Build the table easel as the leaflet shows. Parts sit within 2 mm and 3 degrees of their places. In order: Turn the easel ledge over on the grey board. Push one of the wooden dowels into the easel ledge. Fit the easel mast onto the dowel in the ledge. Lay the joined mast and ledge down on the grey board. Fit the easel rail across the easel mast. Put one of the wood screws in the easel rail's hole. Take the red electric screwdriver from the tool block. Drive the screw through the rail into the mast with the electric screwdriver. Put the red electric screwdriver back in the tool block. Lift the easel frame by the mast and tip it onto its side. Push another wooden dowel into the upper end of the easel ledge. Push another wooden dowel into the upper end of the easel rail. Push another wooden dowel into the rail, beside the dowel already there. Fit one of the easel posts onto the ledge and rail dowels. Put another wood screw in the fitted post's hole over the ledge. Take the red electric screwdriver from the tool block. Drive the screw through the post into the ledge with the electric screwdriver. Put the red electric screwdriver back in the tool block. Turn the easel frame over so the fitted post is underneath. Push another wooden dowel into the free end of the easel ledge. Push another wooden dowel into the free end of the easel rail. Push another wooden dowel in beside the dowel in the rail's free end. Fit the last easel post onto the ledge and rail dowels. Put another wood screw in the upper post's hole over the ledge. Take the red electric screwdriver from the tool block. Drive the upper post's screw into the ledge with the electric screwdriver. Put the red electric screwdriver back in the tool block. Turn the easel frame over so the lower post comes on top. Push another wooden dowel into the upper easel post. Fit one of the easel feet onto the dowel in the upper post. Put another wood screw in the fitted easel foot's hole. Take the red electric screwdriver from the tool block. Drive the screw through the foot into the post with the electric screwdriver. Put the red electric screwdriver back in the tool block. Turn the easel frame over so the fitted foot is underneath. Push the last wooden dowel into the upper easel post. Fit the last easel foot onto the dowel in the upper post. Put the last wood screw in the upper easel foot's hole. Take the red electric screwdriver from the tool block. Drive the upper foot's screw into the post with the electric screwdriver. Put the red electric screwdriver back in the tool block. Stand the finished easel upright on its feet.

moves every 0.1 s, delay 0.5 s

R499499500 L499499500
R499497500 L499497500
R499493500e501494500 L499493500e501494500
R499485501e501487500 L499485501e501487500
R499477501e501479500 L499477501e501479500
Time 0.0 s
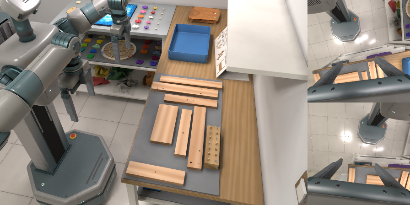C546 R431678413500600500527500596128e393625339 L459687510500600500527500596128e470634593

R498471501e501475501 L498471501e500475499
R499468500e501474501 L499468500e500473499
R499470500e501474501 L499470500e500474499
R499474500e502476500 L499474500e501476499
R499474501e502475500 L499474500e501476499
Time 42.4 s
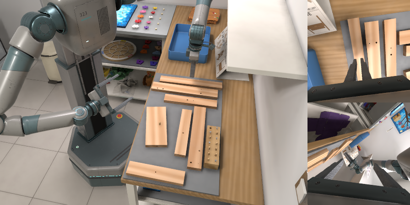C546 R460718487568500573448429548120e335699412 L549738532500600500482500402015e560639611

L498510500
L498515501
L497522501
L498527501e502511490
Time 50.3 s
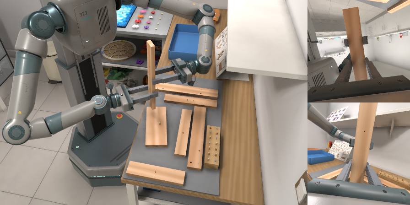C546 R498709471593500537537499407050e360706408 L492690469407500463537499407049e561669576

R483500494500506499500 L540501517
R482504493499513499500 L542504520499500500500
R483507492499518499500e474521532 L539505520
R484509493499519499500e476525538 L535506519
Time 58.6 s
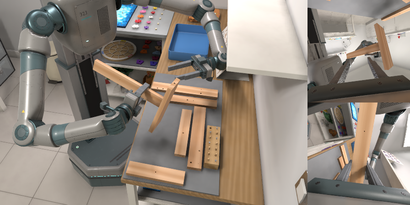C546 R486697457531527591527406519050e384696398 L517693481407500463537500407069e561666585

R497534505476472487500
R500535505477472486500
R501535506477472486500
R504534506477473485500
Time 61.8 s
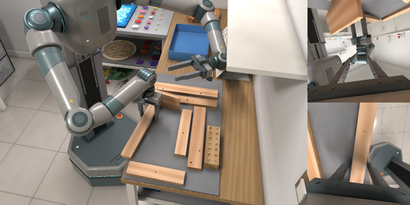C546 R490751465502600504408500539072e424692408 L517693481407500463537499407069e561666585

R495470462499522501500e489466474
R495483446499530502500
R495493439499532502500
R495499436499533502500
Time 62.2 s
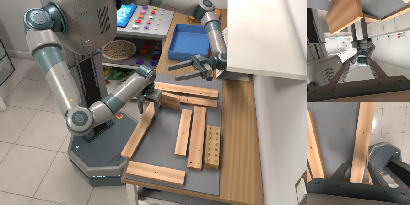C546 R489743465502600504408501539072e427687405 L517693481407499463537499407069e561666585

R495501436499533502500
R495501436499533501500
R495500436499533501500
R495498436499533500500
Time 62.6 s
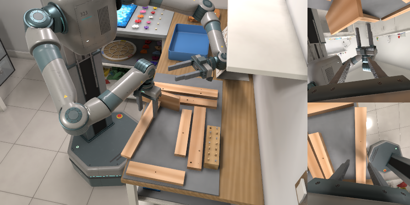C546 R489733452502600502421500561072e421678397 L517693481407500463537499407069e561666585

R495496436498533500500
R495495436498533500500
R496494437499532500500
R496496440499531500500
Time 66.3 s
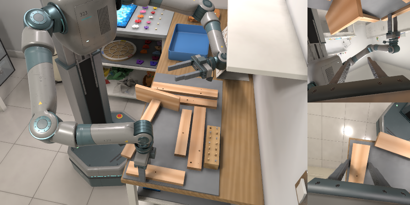C546 R487752389500600500521500598077e402680391 L517693481407500463537499407069e561666585

R499499500500500500490
R499497500500500500490 L497499500500499500500
R499487501500500500490 L490498497500495499500
R499474503501502500500 L481498494500490499500
R499461511508510501500 L474497491500484499500
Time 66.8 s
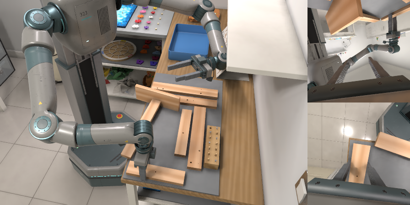C546 R487752389500600500521500598060e402680391 L517693481407499463537500407077e561666585

R497455522515520503500 L471497490499481499500
R497457534522527504500 L470496490499480500500
R497461542524529505500 L470495490500480500500
R497465547526529504500 L472494491501481501500
R497466549527529504500 L474494492501483501500
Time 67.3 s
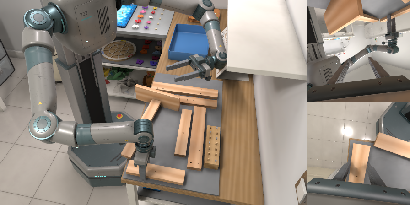C546 R487748389499600501523499597060e402678390 L513692479410500457543499410077e561666590

R497467550527528503500e486511502 L476496490501488501500
R498466550528527503500 L479497488500493500500
R499465549529526503500 L486499489500497500500
R500464547530526503500
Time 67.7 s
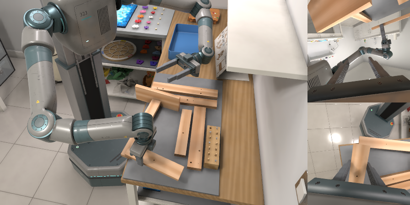C546 R486734401498597526551479583060e402678390 L503691475422500437563499422077e558668601

R501463546530526503500
R501462545531525503500
R501461544531524504500
R502461542532524504500
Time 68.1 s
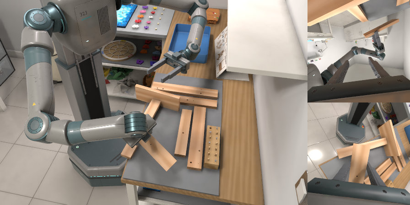C546 R485722418508584554576460551060e396682391 L495690472432500427573500432077e556670602

R503460540532523505500
R503460538532522505500
R503459537532521505500
R503460535532521506500
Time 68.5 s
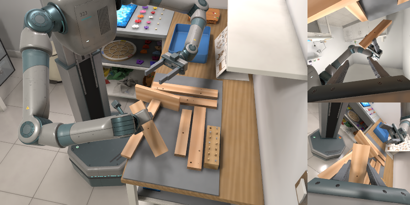C546 R486710434525561575588453510060e386690394 L495690471432500426574500432077e556671601

R502461534532520507500
R502464532530518507500
R501468528525515506500
R501474523520512505500
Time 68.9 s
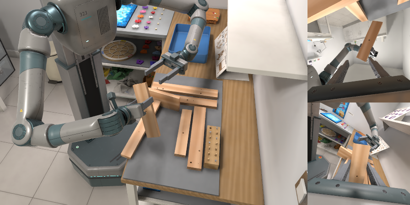C546 R487696447544533584588463469060e374698399 L494690471432500426574500432077e556671601

R500483514512507503500
hold
hold
R499499501
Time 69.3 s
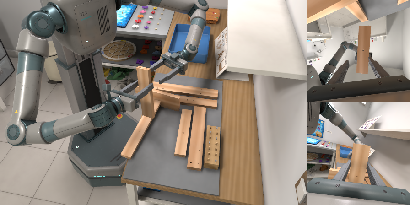C546 R488684459562508578579488439060e365704406 L494690471432500426574500432077e556671601

hold
hold
hold
hold
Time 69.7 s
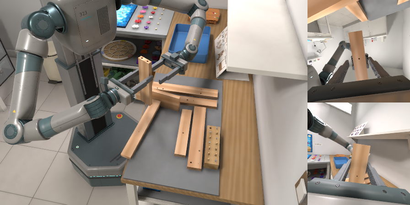C546 R488678463568500573573500432060e362705407 L495690471432500426574500432077e556671601

L493498494
R499499500501500500500 L487497486
L481497481
L481498481
L483499484
L486499488
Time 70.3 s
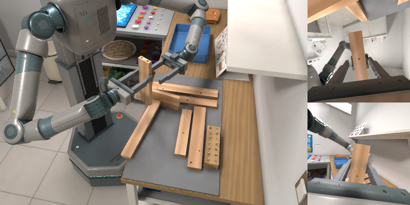C546 R488678464568500574574500432060e362705407 L494690470432500426574500432077e556671601

L491499493
hold
hold
hold
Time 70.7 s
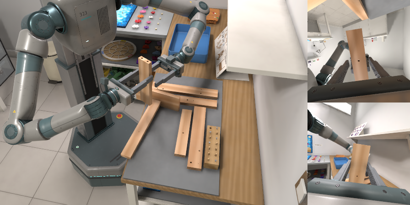C546 R488678463568499574574501432060e362706407 L488690463432500427573500432077e557674593

L500499501500499500460
L500499501500499500460
L499499501500500500460
L499499500500500500490
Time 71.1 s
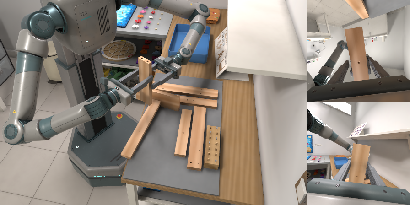C546 R488678463568499574574501432060e362706407 L486690461432500426574500432077e557674591

L499499500500500500490
R499499501 L499499501500500500490
hold
hold
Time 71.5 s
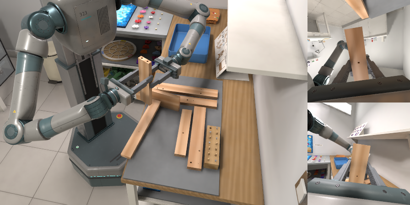C546 R488678463567499574574501433060e362706407 L486689462433500426574500433060e557674591

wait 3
R499499500499500500520
R498499500
hold
R496500498 L500499501
R487500488501500500500 L503499505
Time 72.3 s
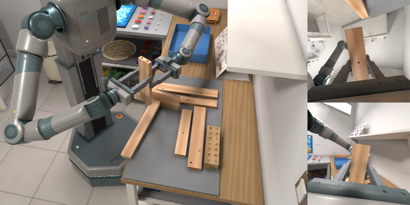C546 R488678463568499574574501432060e362706407 L486689462432500426574500432060e558674591

R477502477 L506500508500501499500
R472511467496500504500 L505506508502508494500
R471523463490500508500 L500515503503517488500
R476534461486501512500 L494525492505524482500
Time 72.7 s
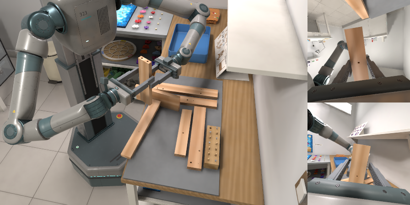C546 R488678463568500574574500432080e362705407 L486690462432500426574500432060e558674591

R480541461484501513500 L489532482505527478500
R481543463484500514500 L485535475504526475500
R481542464484500515500 L483535473503525474500
R480540465484500515500 L482534473502523472500
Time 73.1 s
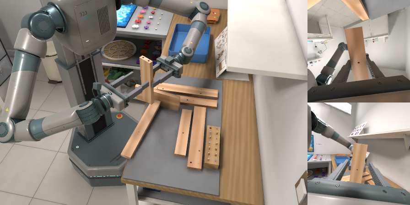C546 R480682454568505573574500432080e352700405 L488692464427505432568497427060e560669589

R479539464484500515500 L483532474501522471500
R479539464484500515500 L485530474500520469500
R480539464484500515500 L487529475500519469500
R481538465485500515500 L487528475501517468500
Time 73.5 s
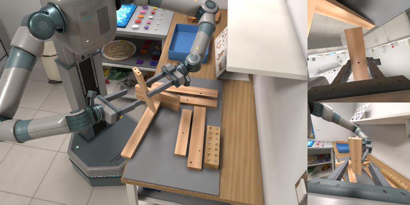C546 R474697440565529570573500432080e346690400 L484704456414530458540487409060e564657562

R482537468487500514500 L488527476501516468500
R485532472489500512500 L488526477501515467500
R487525478492500509500 L488525478501514467500
R492515487 L488524478502513466500
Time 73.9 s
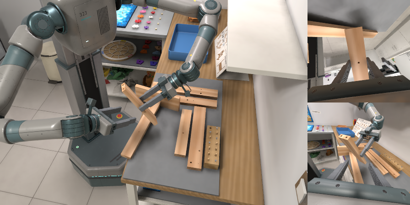C546 R467710427558553562573499432080e343682396 L479715447422560480509480403060e559642534

L489523478503512466500
R499501500 L489522478503511467500e417477437
R500499501 L489521479503510469500e424496448
L491518481503508475500e441512462
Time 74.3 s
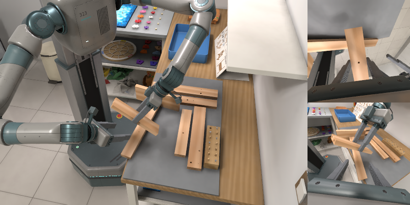C546 R461722416549568554573501432080e344679394 L474725438448585495483484403060e543625507

L493513485502505482500e458520473
L496508491501502490500e477518485
L497503497500501495500e490510494
hold
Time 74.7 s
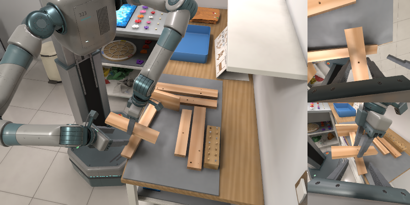C546 R460724414548570553573501432080e344679394 L471733430485599504466499406060e516614485

hold
hold
hold
hold
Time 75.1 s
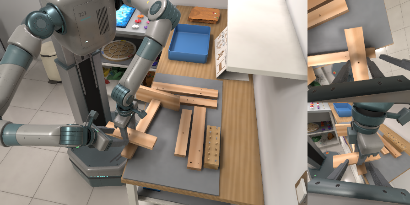C546 R461724414548570553573501432080e345679394 L469737425503600507462507408060e506619478

hold
hold
R500499502 L501498502
R501499503
hold
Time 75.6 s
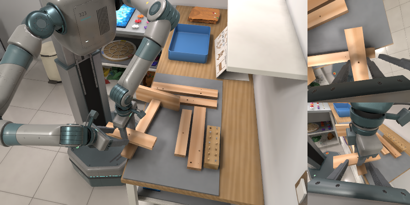C546 R461724414548570553573501432080e344679394 L469737425503600506462507408060e505619478

L501499502
hold
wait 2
L508503514e516510506
L517507525500500501500e532516514
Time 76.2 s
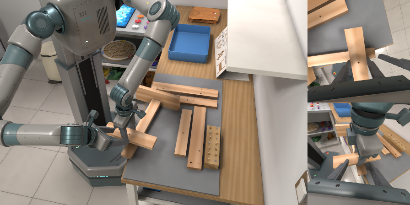C546 R461724415548570553573501432080e345679394 L469737425503600506462507408060e506619478

L523511534500501501500e545523522
L524511533e544526524
L517512526e532526518
L510512516e517519510
L504509508e505510503
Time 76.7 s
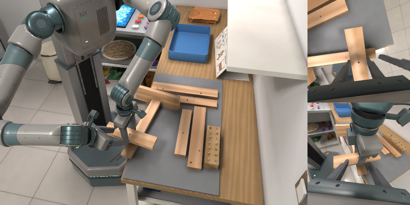C546 R461724415548570553573501432080e345679394 L470738427503600507462507408060e510621480

hold
hold
hold
hold
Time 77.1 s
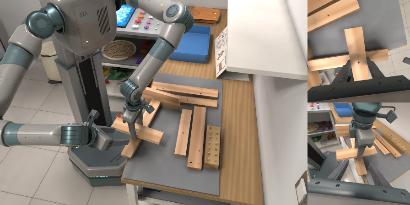C546 R461724415548570553573501432080e345679394 L478743437502600506461507408060e523628487

L501500502
L501502502
hold
hold
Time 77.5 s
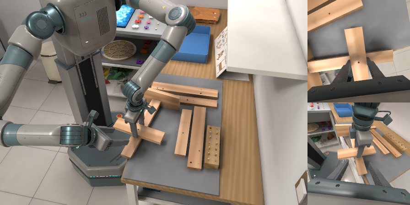C546 R461724415548570553573501432080e345680394 L478745438502600507461507408060e523629487

R500499501
hold
hold
L500501502501500500516
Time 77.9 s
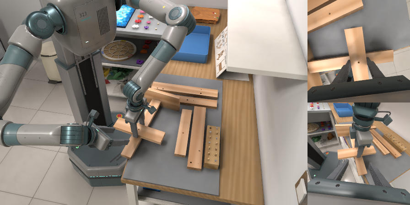C546 R461724415548570553573501432080e345680394 L478745438502600506461507408060e523629487

L500500502
L500499502
L500495501
L499485500499500500500
L501475500499501501500
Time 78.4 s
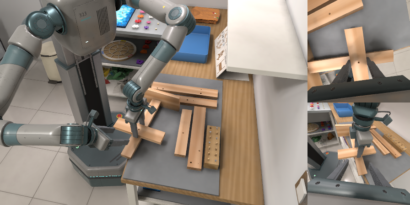C546 R461724415548570553573501432080e345680394 L478745438502600506461507408060e523629487

L513470500501507502500
L529472501504514504500
L545481501506519505500
L553490501506521507500
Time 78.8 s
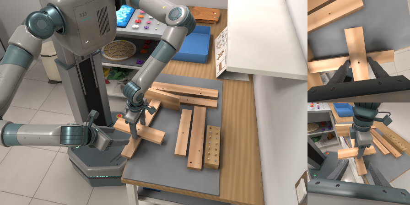C546 R461724415548570553573501432080e345680394 L479745439502600507461508408076e523628487

L557497501505522507500
L558500501504522506500
L557501501503523506500
L556501501502523506500
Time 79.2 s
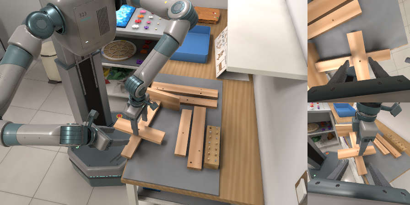C546 R461724415548570553573501432080e345680394 L484735438500600509452508413076e529625492

L556501501500523505500
L556500501499523505500
L555499501498523504500
L555498501497523504500
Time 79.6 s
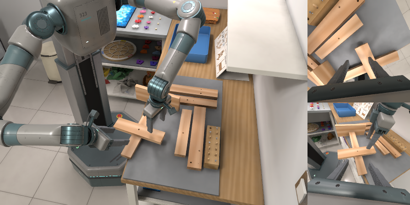C546 R461724415548570553573501432080e345680394 L504734438495599516430508429076e537630499

L554497501496523503500
L555495501495523503500
L554493502494523502500
L554493503493522501500
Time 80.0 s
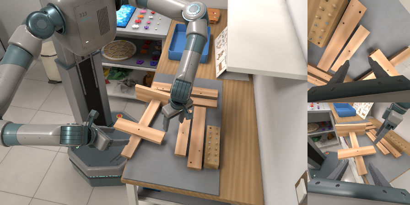C546 R461724415548570553573501432080e344680394 L523735438493598518413503450076e542635504

L553492503492522500500
L552492504492522499500
L548493504491521498500
L541496504491519497500
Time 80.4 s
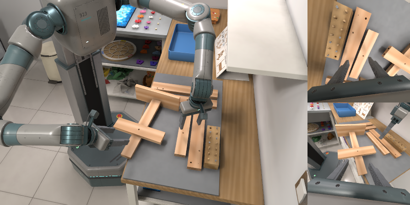C546 R461724415548570553573501432080e344680394 L542734438493599515403497476076e545637509

L529505503493514497500e506504510
L516513503496509498500
L506513502498504499500
hold
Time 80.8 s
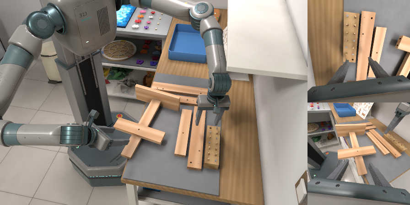C546 R461724415548570553573501432080e344680394 L561732439496600508400496503076e550637515

hold
hold
hold
hold
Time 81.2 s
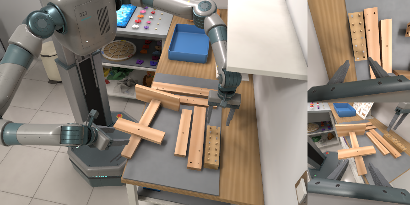C546 R461724415548570553573501432080e344679394 L570734440499600501402499519076e552639518

hold
L500502501500500500460
L500504501500500500460
L500506502500500500462
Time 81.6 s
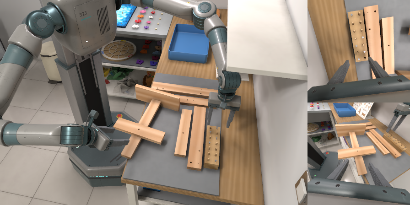C546 R461724415548570553573501432080e344679394 L570735440500600500402499519076e552639519

L500506502
L500508502
L500510501499500499500
L500512501
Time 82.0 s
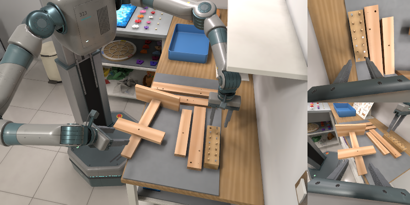C546 R461724415548570553573501432080e344679394 L570736440499600501402499519036e552640518

L500513501
L499510502
hold
hold
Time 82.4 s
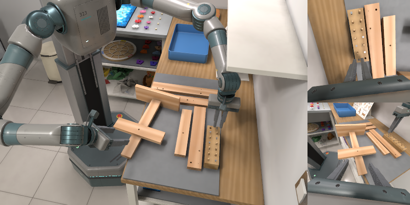C546 R461724415548570553573501432080e344679394 L570739440500600500402500519017e551642518

hold
L500498502500500500483
hold
hold
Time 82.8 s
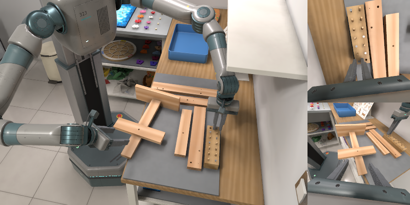C546 R461724415548570553573501432080e344679394 L570743440500600500402500519017e551644518

hold
L500496501
L500481501
L496465501500500501500
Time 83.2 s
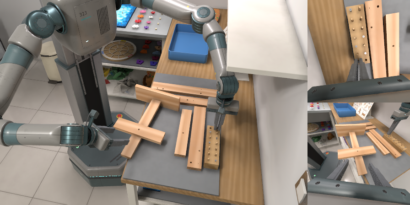C546 R461724415548570553573501432080e344679394 L570742440500600500402500519006e551644518

L479462503503502504500
L458471504507504508500
L441484504509505510500
L434489503509505509500
L432493503507505507500
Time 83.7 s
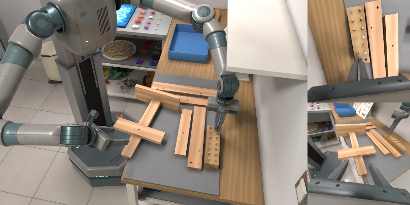C546 R461724415548570553573501432080e344679394 L570738440500600500402500519006e552641519

L431493503505505505500e490493485
L432494503503504503500
L432495503502504502500
L433495502501504500500
